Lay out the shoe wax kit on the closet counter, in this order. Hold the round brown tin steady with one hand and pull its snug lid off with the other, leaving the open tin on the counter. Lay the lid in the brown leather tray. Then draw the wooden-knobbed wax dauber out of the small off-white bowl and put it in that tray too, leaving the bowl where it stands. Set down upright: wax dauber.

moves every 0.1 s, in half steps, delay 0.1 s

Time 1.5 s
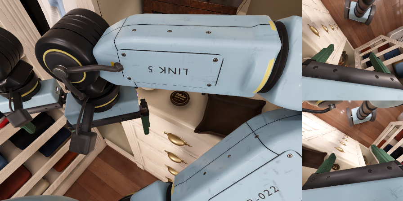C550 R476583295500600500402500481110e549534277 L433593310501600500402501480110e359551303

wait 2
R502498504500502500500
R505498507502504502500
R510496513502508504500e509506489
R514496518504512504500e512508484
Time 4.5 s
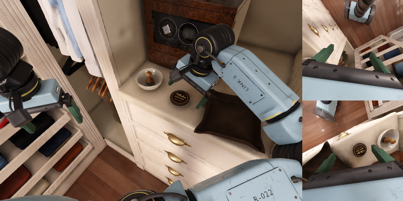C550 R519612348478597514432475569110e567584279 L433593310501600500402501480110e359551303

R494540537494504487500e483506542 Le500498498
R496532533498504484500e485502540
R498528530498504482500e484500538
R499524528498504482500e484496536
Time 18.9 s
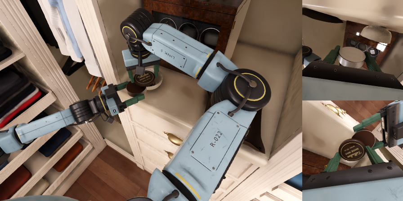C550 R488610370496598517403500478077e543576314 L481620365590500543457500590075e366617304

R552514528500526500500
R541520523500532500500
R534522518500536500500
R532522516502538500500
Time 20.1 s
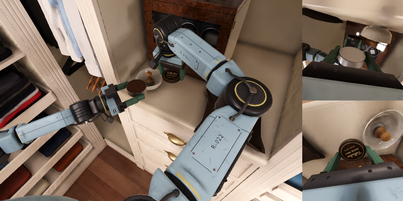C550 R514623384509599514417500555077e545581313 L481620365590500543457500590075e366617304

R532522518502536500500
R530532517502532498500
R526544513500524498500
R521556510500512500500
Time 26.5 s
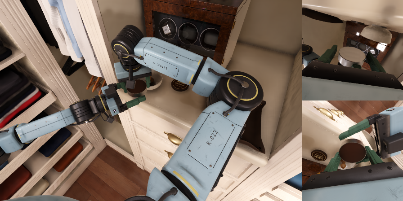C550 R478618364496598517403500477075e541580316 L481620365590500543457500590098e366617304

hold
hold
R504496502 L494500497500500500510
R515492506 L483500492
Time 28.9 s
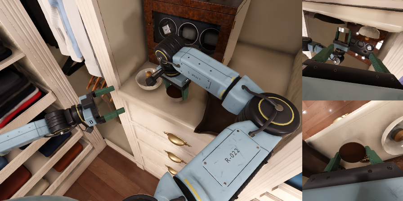C550 R516630366513598512432500573075e555584302 L462621356590500543457500590110e346622297

R518548500
R510534501
R502518500
R498510500
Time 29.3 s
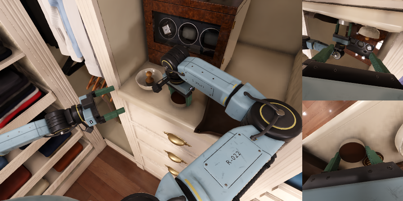C550 R519639366513599511434500575075e556586300 L462621356590500543457500590110e346622297

R500504500500500500513
hold
R500500500
hold
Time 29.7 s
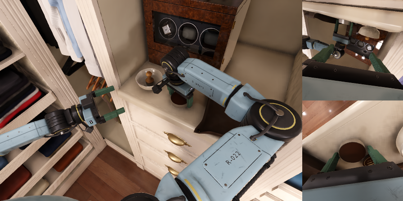C550 R519639366513599511434500575088e556586300 L462621356590500543457500590110e346622297

hold
hold
R500480500
R500462504500500500504
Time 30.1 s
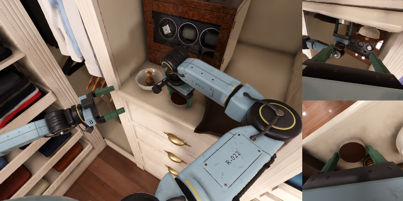C550 R519639366513599511434500575088e556586300 L462621356590500543457500590110e346622297

R503460528e488482518 Le500498500
R507470556
R510482581
R511494591
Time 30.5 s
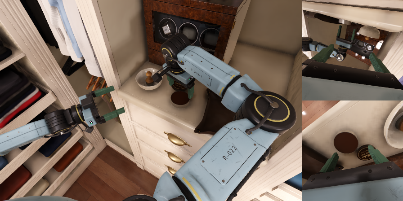C550 R520631374513599511434500575092e554584304 L462621356590500543457500590110e346622297

R509500575
R506500552
R505500526
R501500510
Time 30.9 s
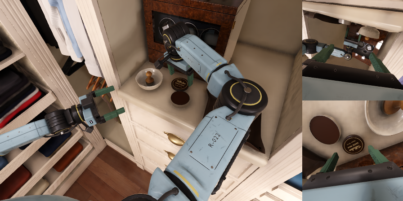C550 R522631388513599511434500575092e544583313 L462621356590500543457500590110e346622297

hold
R500500500
R502502500500500500497
R502514500500500500497
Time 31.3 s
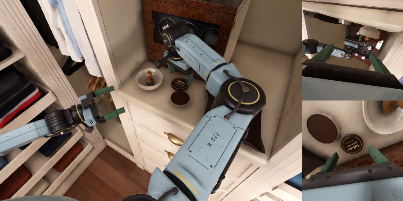C550 R522631389513598512434500575089e544583314 L462621356590500543457500590110e346622297

R502528500
R500536502
R500536502
R500528500
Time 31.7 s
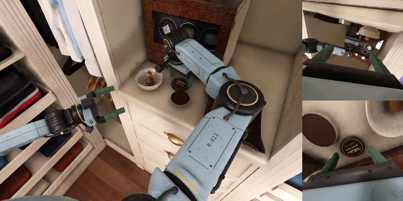C550 R522638389513598512434500575089e544586314 L462621356590500543457500590110e346622297

R500518500
R500508500
hold
hold
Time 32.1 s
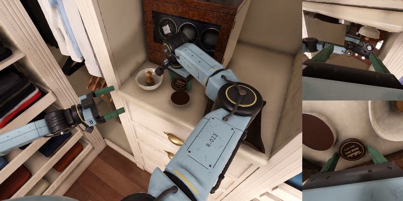C550 R522640389513598512434500575089e544587314 L462621356590500543457500590110e346622297

R500498500500500500460
R500500500500500500460
R500500500500500500460
R500500500500500500490
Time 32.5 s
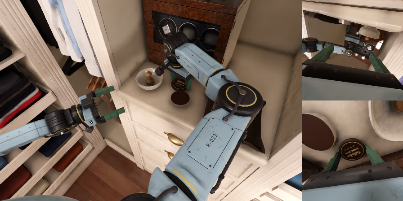C550 R522640389513598512434500575077e544587314 L462621356590500543457500590110e346622297

R500500500500500500490
R500500500500500500490
hold
hold
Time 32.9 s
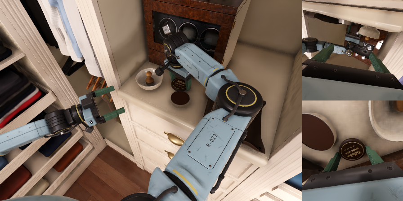C550 R522640389513598512434500575077e544587314 L462621356590500543457500590110e346622297

hold
hold
R500482500
R502464498
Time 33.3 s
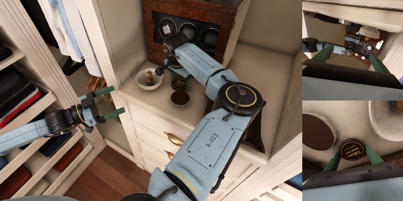C550 R522640389513598511434500575077e544587314 L462621356590500543457500590110e346622297

R507448489
R517446476500498500500
R537460451500494500500
R554482429500492500500
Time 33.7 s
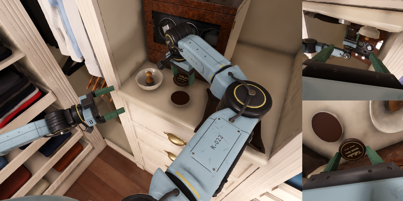C550 R525629385513598512433500574077e546583312 L462621356590500543457500590110e346622297

R563494416500492500500
R564498412498492500500
R564500412498492500500
R562500414498492500500
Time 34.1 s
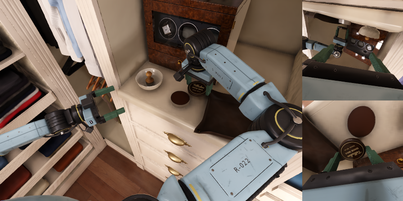C550 R538628367512598513428500570077e559584295 L462621356590500543457500590110e346622297

R564500412498492500500
R564500412498492500500
R566498410500492500500
R562498414500492500500e519508401
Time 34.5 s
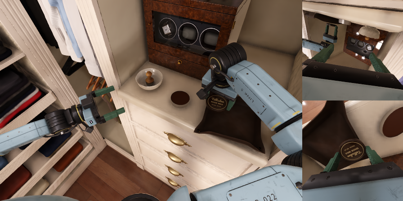C550 R552628348512598514424500565077e568584274 L462621356590500543457500590110e346622297

R550500432498494500500e511510422
R535500452498494500500e506506447
R517500476e503500471
Re501500492
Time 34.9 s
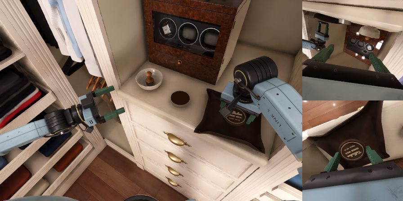C550 R562628335511598514421500561077e571585256 L462621356590500543457500590110e346622297

R500500500
hold
R500502500
R500512502
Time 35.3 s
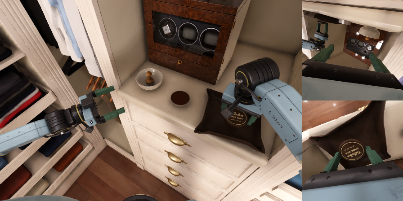C550 R562628335511598514421500561077e571585255 L462621356590500543457500590110e346622297

R498526502
R498542502
R498550502
R498540502
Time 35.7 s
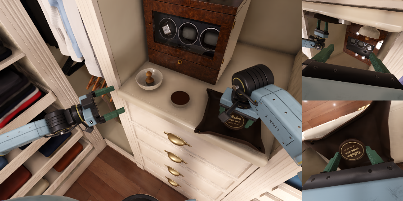C550 R562636335511598514421500561077e571585255 L462621356590500543457500590110e346622297

R498524500
R498512500
R500504500500500500511
hold
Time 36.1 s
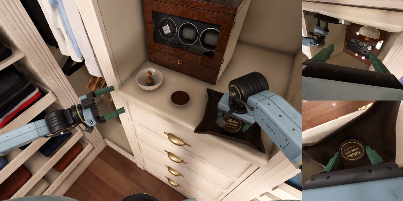C550 R561640335511598514421500561084e571585255 L462621356590500543457500590110e346622297

R500500500
hold
hold
hold
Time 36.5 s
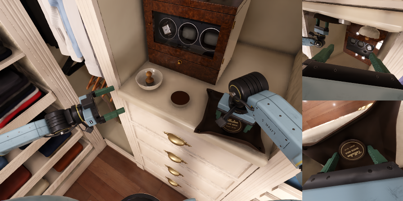C550 R561640335511598514421500561088e571585255 L462621356590500543457500590110e346622297

R500478500
R498456500500500500468e502504502
R491436505e499504512
R480430515502498498500e499502524
